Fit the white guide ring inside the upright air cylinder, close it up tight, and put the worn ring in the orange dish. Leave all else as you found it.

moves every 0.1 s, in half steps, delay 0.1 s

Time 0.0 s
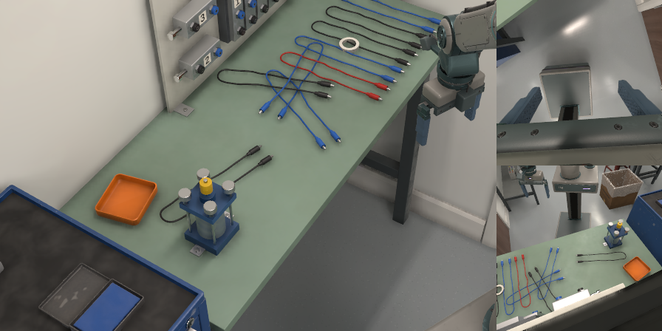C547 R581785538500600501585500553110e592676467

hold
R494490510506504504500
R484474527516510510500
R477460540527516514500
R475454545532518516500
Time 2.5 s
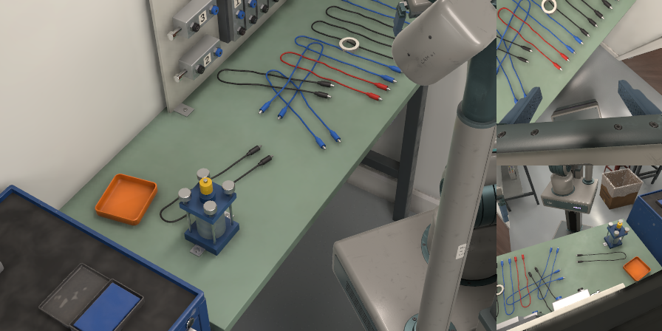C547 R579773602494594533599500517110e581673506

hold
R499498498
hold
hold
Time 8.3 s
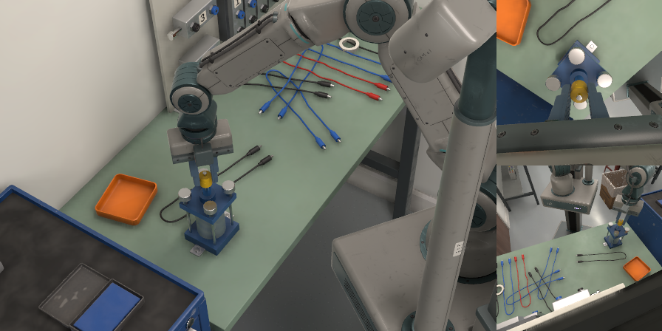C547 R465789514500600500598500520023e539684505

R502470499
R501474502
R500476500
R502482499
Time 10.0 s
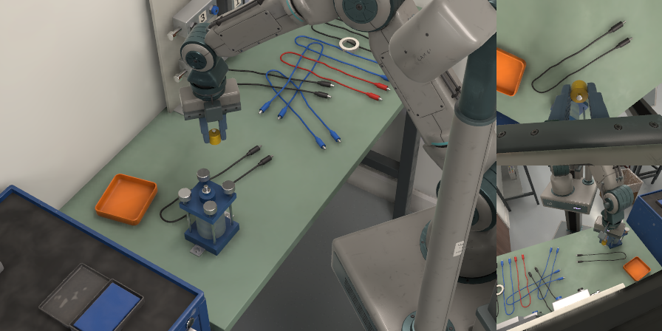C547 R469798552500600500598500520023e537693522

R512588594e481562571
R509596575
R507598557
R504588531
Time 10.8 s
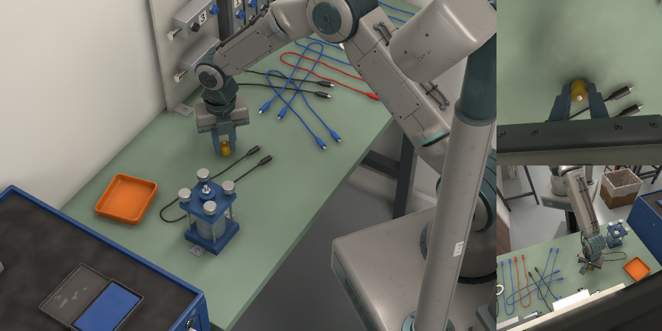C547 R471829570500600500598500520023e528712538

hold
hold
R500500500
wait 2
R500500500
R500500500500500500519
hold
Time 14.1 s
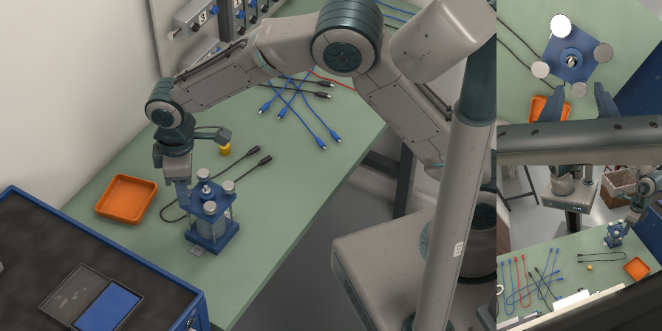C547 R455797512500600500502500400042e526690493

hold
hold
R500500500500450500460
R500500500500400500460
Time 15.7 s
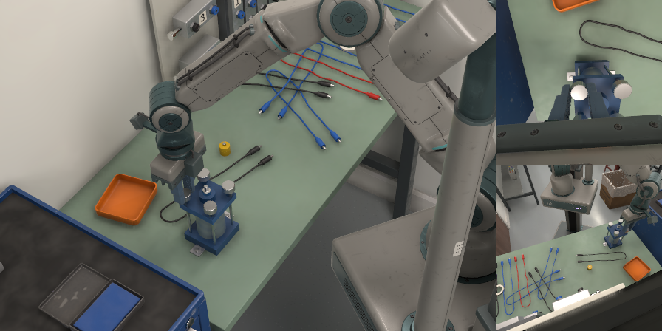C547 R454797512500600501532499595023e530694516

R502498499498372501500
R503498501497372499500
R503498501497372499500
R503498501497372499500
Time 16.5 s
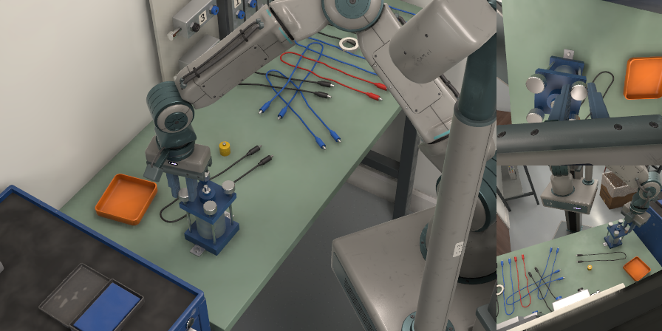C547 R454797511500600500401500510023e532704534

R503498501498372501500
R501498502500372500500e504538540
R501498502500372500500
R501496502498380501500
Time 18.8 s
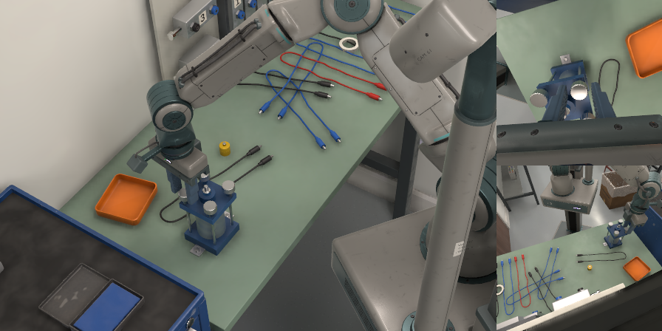C547 R455797512500600500444500583034e531698525

R500498500502628499500
R500500500500628500500
R501500502500628500500e496486464
R502500499502628499500
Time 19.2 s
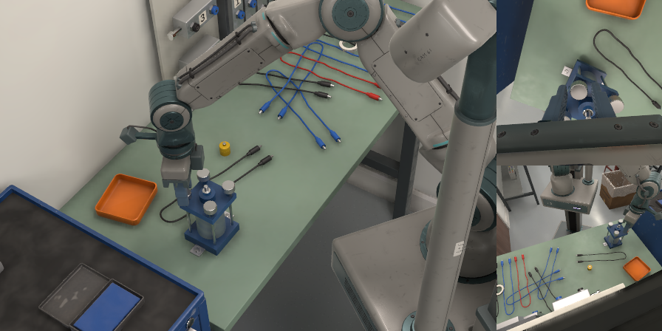C547 R455797512500600500529500596034e530694516

R500500500502628499500
R500500500500628500500
R500500500500628500500
R500500500500628500500
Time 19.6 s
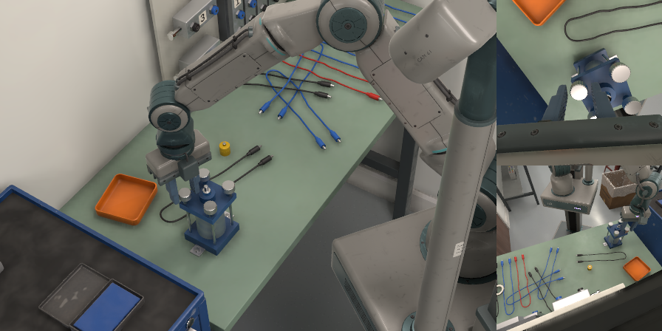C547 R455797512500600500593500537034e529692508

R500500500502628499500
R500498500502628499500e494494469
R502498499502628499500
R500500500500628500500
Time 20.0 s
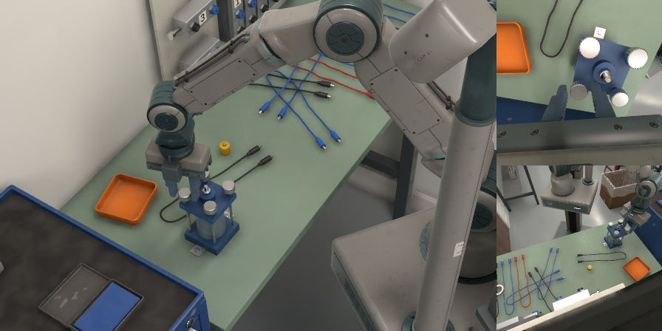C547 R455797512500600500587500450034e527691501

R500500500500628500500
R500500500500628500500
R500500500502620499500
R500500500502578499500
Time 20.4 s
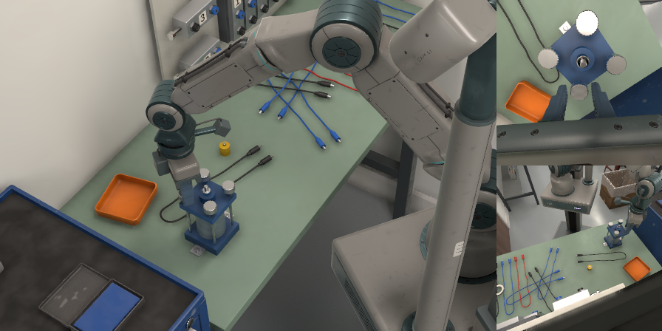C547 R455797512500600499526500403034e526690496

hold
R503500501500506500500
R503500501500500500500
hold
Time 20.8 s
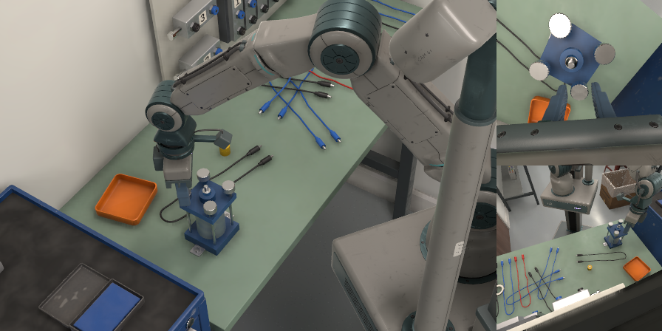C547 R455797512500600500502500400034e526690493

R500500500500472500466
R500500500500424500500
R500498500498388501500
R500498500498374501500
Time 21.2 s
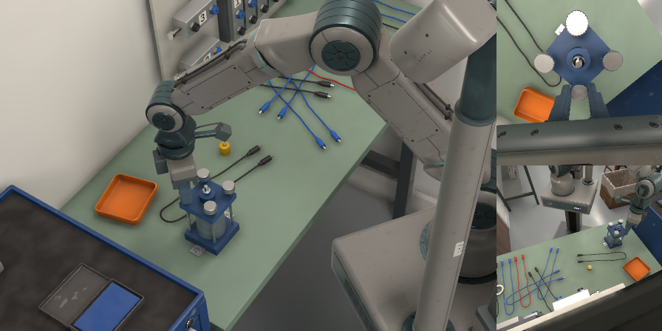C547 R455797512500600500545500410023e526690496

R500498500498372501500
R500498500498372501500e509504542
R500498500498372501500
R502498499498372501500
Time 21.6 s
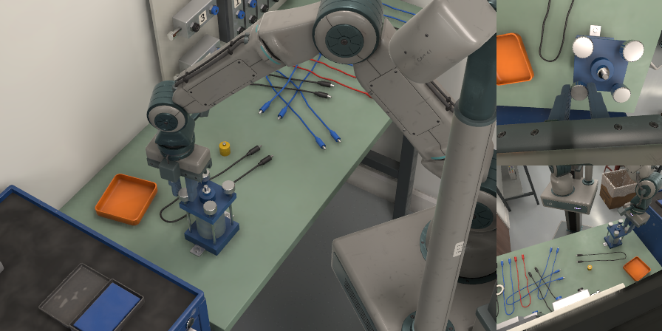C547 R454797512500600501598500479023e528691504

R502498499498372501500
R502498499498372501500
R502498499497372499500
R502498499497372499500
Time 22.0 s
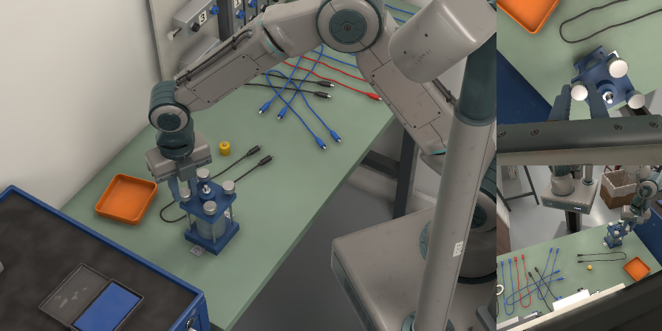C547 R454797512500600501578500563023e529692511

R502498499498372501500e509514547
R502498499498372501500
R502498499498372501500
R502498499498372501500
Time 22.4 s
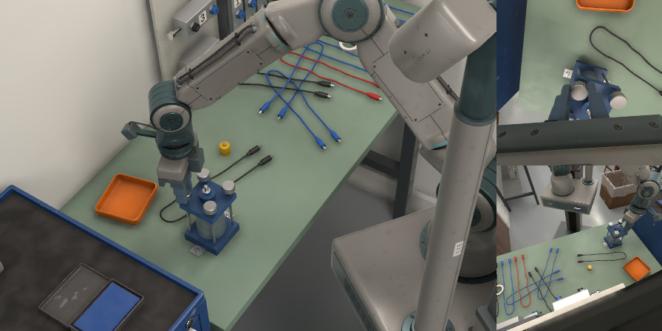C547 R454797512500600501499499600023e531695519

R503498501497372499500
R503498501497372499500
R503498501498372501500e507528548
R503498501498372501500
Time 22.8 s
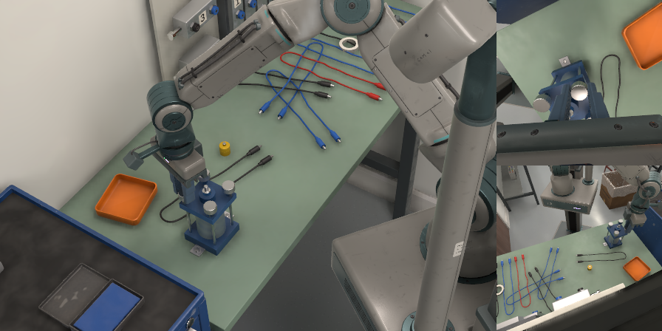C547 R454797511500600501421499562023e532700528

R503498501497372499500
R503498501500372500500
R503498501500372500500
R501498502500372500500e503538543
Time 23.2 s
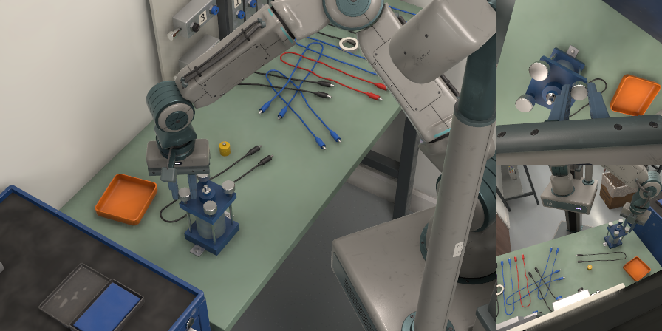C547 R454797511500600500403500477023e532706536

R501498502498372501500
R501498502498372501500
R501496502500398500500
R500498500500446500500
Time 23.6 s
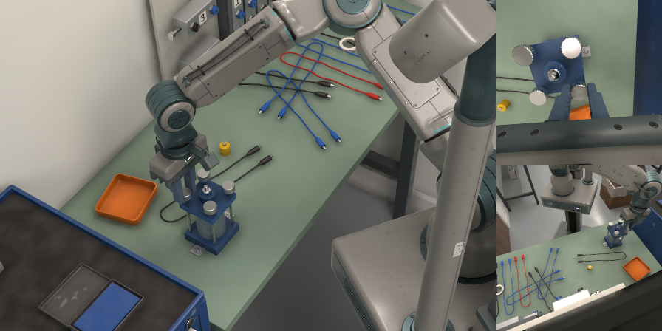C547 R455797511500600500452500412023e533713543

R500498500500484500500
hold
hold
R501498502500550500511
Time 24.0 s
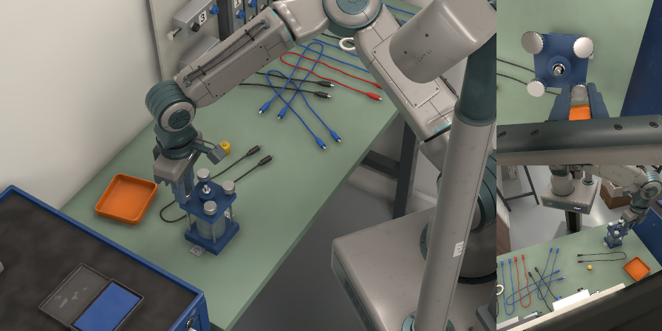C547 R455797511500600500459500409023e533714543

R501498502500600500500e500474478
R500498500500628500500
R499500498500628500500
R500500500500628500500
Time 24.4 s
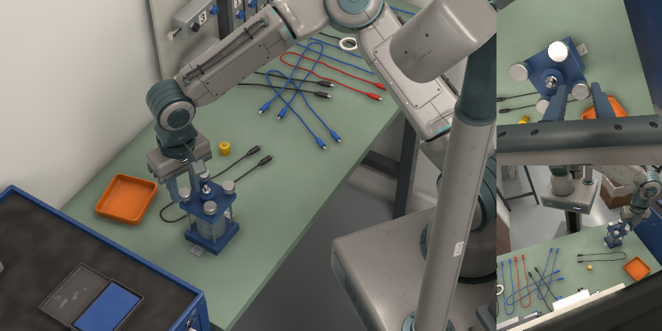C547 R454797512500600500407500464034e533707538

R502500499500628500500
R502500499499628498500e495470462
R499498498501628497500
R500500500502628499500
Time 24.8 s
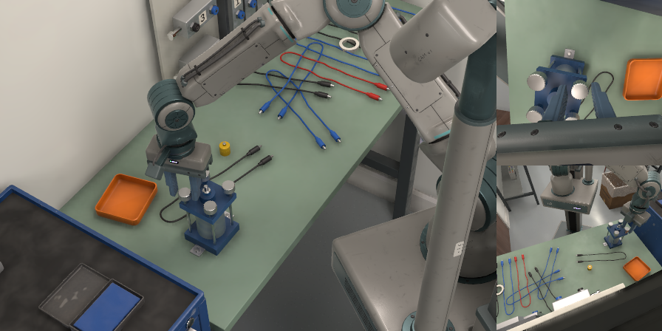C547 R455797512500600500413500550034e532701529

R500498500502628499500
R502500499500628500500e496480464
R500500500500628500500
R501500502500628500500
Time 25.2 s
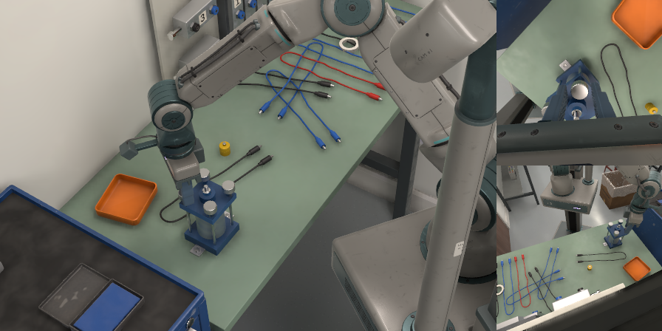C547 R455797512500600500485500599034e531696521

R500498500502628499500
R500500500502628499500
R500500500500628500500
R502500499500628500500
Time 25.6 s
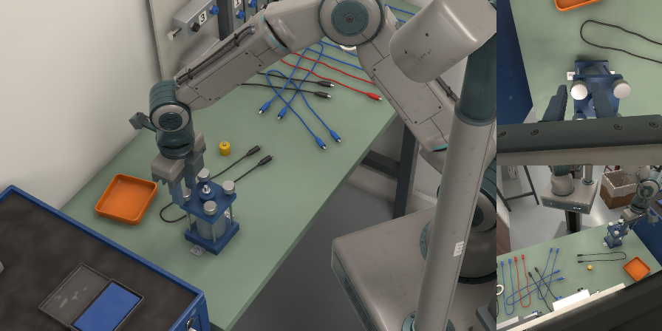C547 R454797512500600500568500573034e530693512

R502498499500628500500
R500500500500628500500e494494468
R500500500500628500500
R501500502502628499500
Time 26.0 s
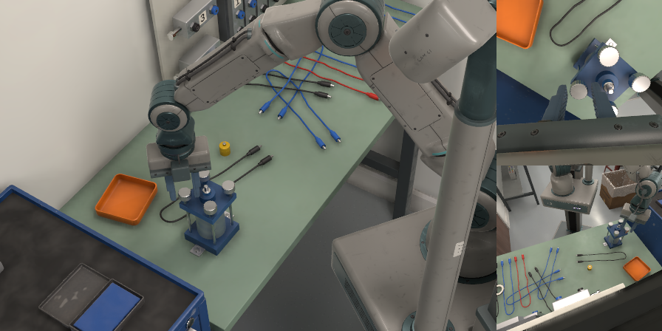C547 R455797512500600500600500492034e528691505

R500498500502628499500
R500500500500628500500
R500500500500628500500
R500500500500628500500
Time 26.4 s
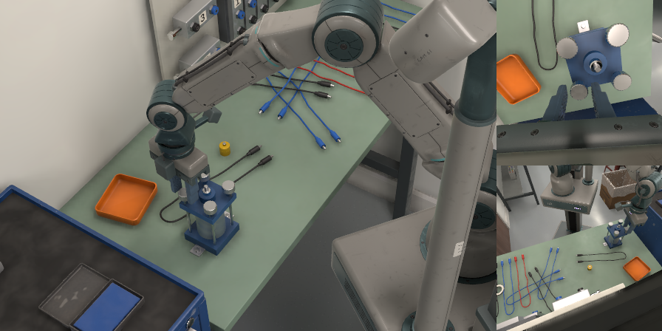C547 R455797512500600500556500417034e527690497

R500500500502620499500
R500500500502578499500e498500486
R500500500500532500500
hold
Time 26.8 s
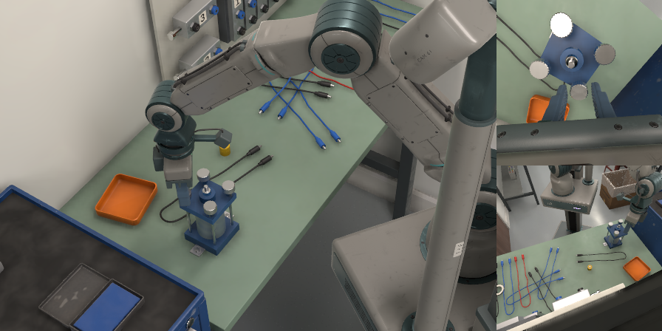C547 R454797511500600500502500400034e526690494

hold
hold
R503498501500450500466
R503498501500400500500
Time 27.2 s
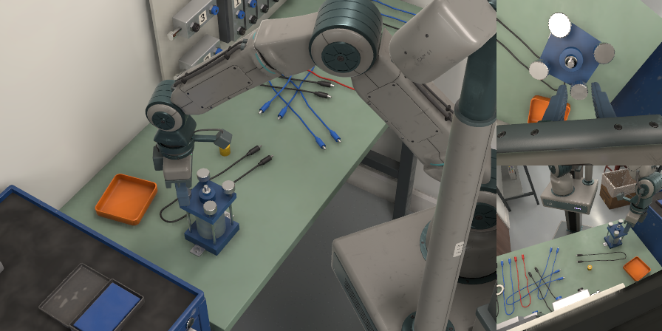C547 R454797512500600500513500401024e526690495

R500500500500372500500
R500498500500370500500
R502498499498372501500
R502498499498372501500
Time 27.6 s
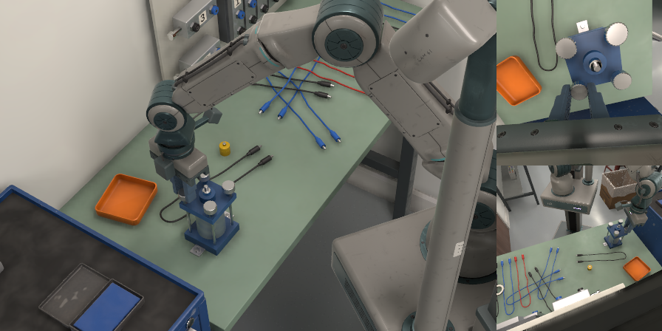C547 R454797512500600500585500448023e528691501

R502498499498372501500
R502498499498372501500
R502498499498372501500
R502498499498372501500
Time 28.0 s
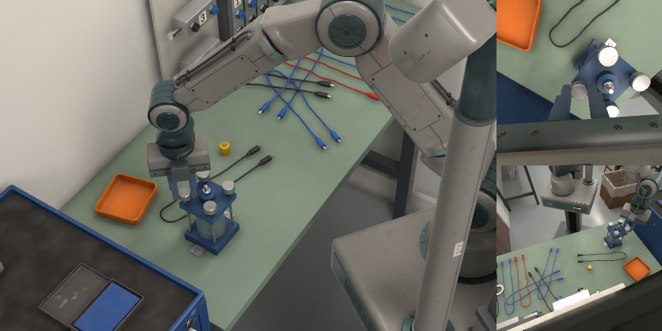C547 R454797512500600500594500534023e529692508

R502498499498372501500e508512545
R502498499497372499500
R502498499497372499500
R502498499498372501500
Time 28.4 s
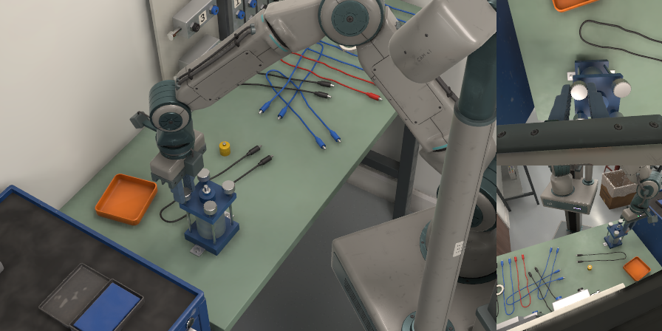C547 R454797512500600500542500591023e530693514

R502498499498372501500
R502498499498372501500
R502498499497372499500e505524548
R503498501497372499500
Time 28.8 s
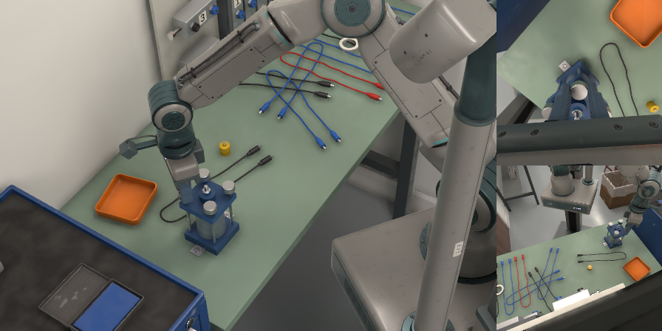C547 R454797512500600501446499584023e531698524

R503498501497372499500
R503498501498372501500
R502498499498372501500e504534545
R502498499499372498500
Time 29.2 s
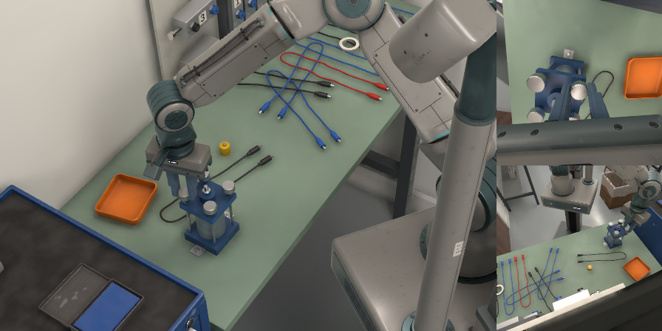C547 R454797512500600500402499521023e532701531

R502498499500372500500
R502498499498372501500
R503498501499372498500e501542539
R501498502500380500500
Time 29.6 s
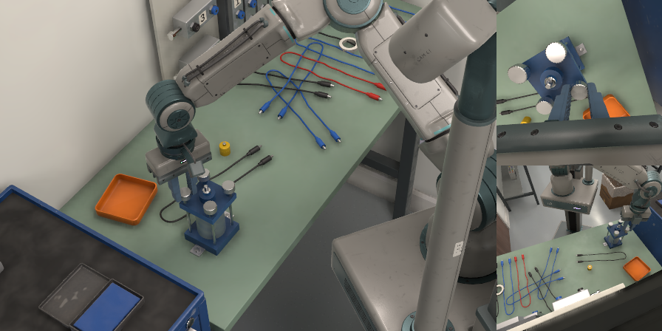C547 R454797512500600501430500429023e533711541

R501498502498422501500
R500498500500466500500
hold
hold
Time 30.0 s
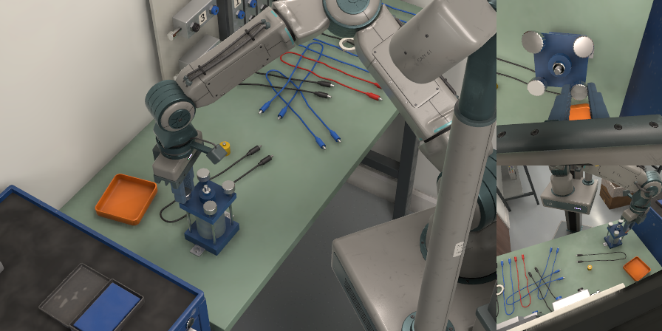C547 R454797512500600500459500409023e533714544

R500498500499552498511
R502498499499602498500
R502498499500626500500e501464469
R502500499500628500500
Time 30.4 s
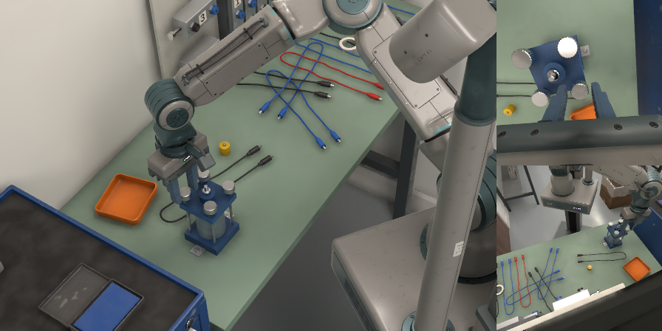C547 R455796511500600500417500444034e533709539

R501500502500628500500
R500500500502628499500
R500498500502628499500
R500500500502628499500e495474462
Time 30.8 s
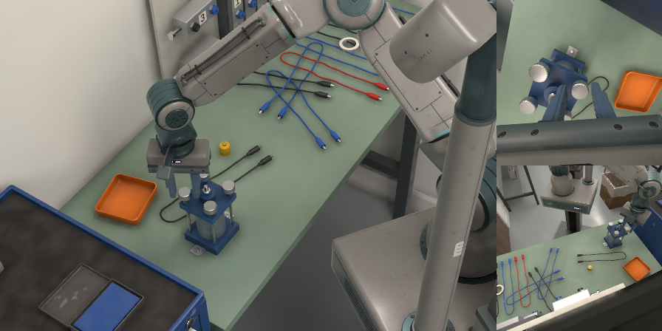C547 R455797512500600500404500530034e532702531

R500500500500628500500
R502500499500628500500
R500498500500628500500
R500500500499628498500
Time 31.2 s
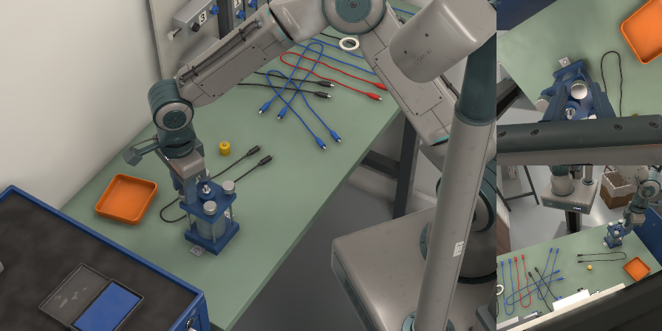C547 R455796511500600500463500593034e532697523

R500500500499628498500
R500500500502628499500
R502498499502628499500
R500498500502628499500e494488465
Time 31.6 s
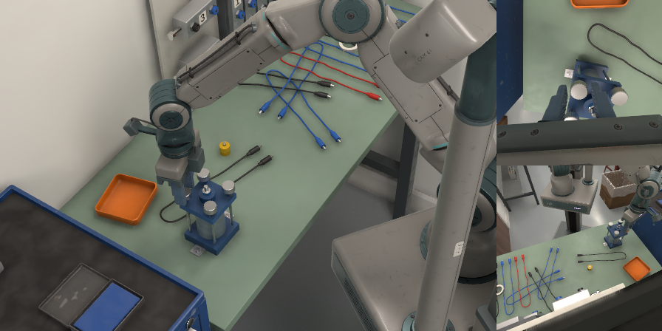C547 R455796511500600500550500587034e530693514

R501500502500628500500
R500500500500628500500
R502500499500628500500
R500500500502628499500
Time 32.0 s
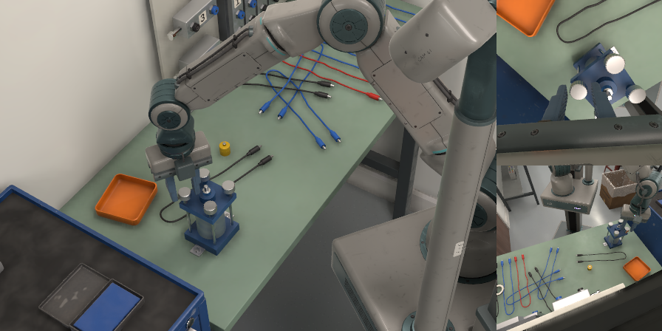C547 R455796511500600500599500515034e529691507

R500500500502628499500
R500500500500628500500
R500500500500628500500
R501500502500628500500
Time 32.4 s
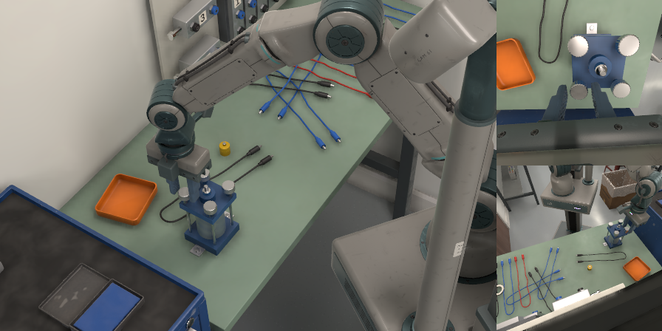C547 R455797512500600500573500432034e527690499

R500498500502628499500e493498470
R500498500502620499500
R500500500500578500500
R500500500500532500500
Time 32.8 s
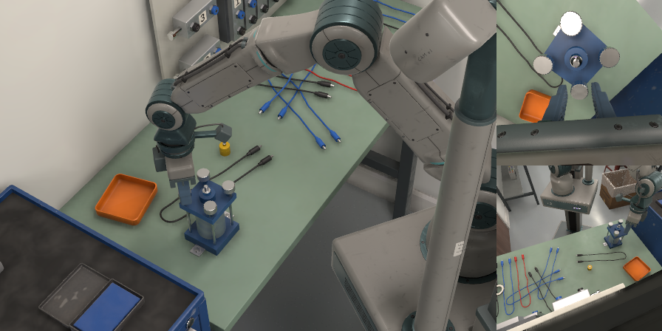C547 R454796512500600500505500400034e526690494

hold
hold
hold
R502500499500450500466
R502500499500400500500
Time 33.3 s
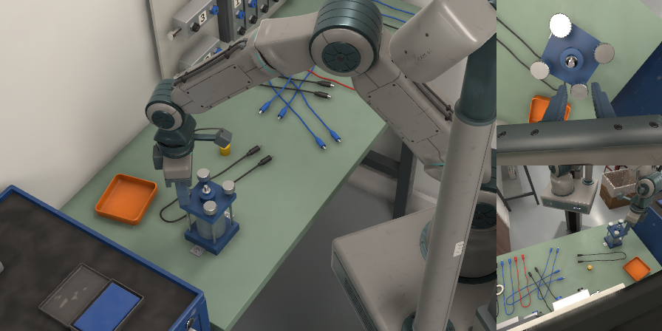C547 R454796512500600500504500400034e526690494

R500500500498374501500
R500500500498372501500
R500500500498370501500
R502500499500370500500
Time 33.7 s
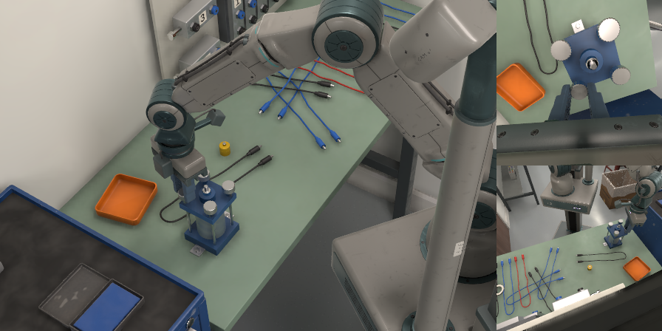C547 R454796512500600500579500439023e528690501

R502500499498372501500
R502500499498372501500e509508542
R502500499498372501500
R502500499498372501500
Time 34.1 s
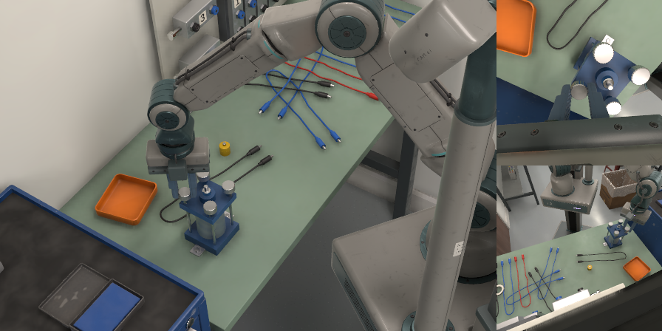C547 R454796512500600500599500513023e529691506

R502500499498372501500
R502500499497372499500
R502500499497372499500
R502500499498372501500e507518548
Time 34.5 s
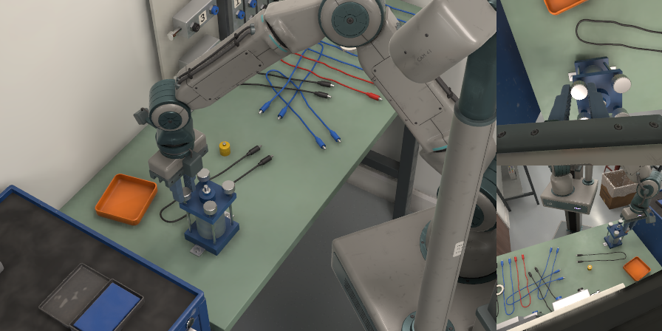C547 R454796512500600500542500591023e530694516

R502500499498372501500
R502500499497372499500
R502500499497372499500
R503500501497372499500
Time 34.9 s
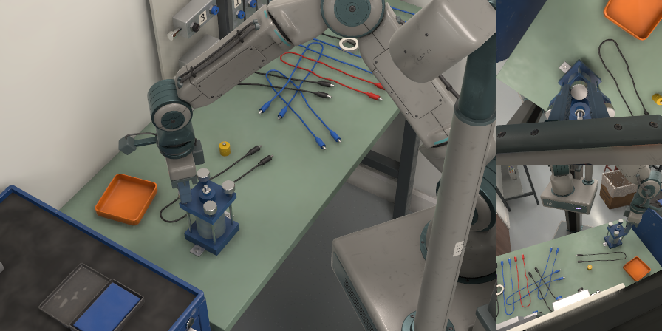C547 R454796512500600501456499590023e532698525

R503500501497372499500
R503500501497372499500e505534548
R503500501497372499500
R503500501497372499500
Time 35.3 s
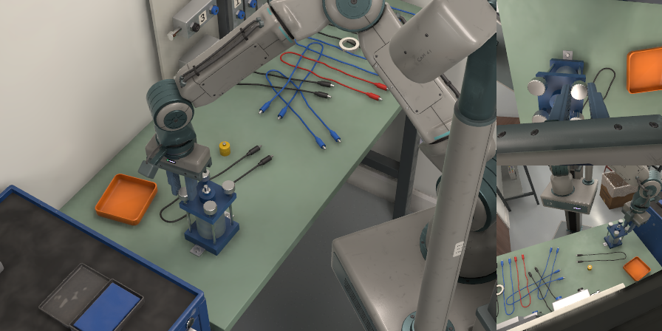C547 R454796511500600500402500521023e533704533

R502500499500372500500
R502500499500372500500
R500500500498372501500e499542540
R501500502498380501500
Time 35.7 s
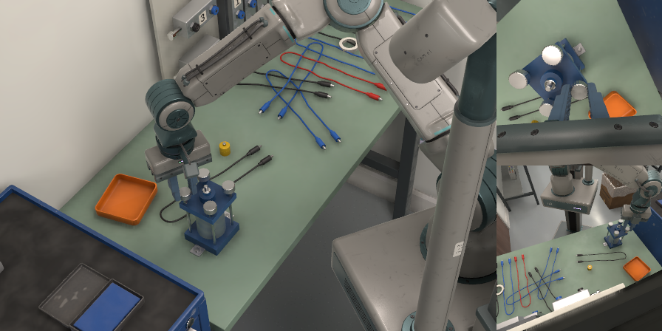C547 R454796511500600500422500437023e533711541

R501500502498422501500
R500500500500468500500
hold
hold
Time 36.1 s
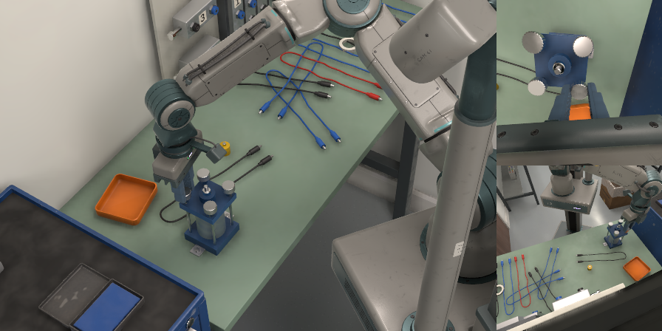C547 R454796511500600500459500409023e533714544

R500500500500546500511
R500500500500590500500e501476479
R500500500500614500500
R502500499500616500500
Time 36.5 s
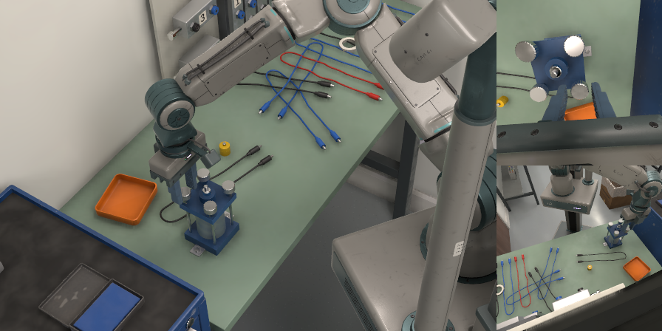C547 R454796512500600500427500432034e533710540

R502500499500616500500
R502500499500616500500
R500500500499616498500e495474467
R500500500501616497500
